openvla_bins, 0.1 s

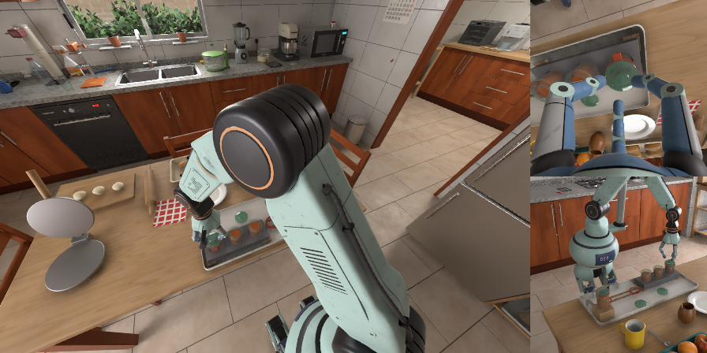R -194 214 656, -1 69 73, -93 -27 24, 42, tips 0 -29 146, 25 15 146, -25 14 146. Base. Camera 763, 0 -69 -72

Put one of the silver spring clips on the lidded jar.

143 119 129 128 128 129 75 128 128 128 128 128 128 128 128 128 128 128 128
